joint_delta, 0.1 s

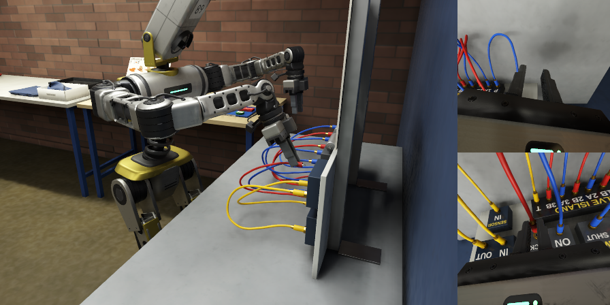R joints 91 14 -85 87 66 -80 59, 541 25 186, 48 14 -87, -28 96 0, 13. L joints 108 99 -88 121 95 -101 23, 312 430 207, 14 0 -99, -1 100 -1, 29. Torso joints 426. Base. Camera 993 -767 569, -61 70 -37, 76 65 -1

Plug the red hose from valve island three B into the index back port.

R493495497486493510496487 B500500500
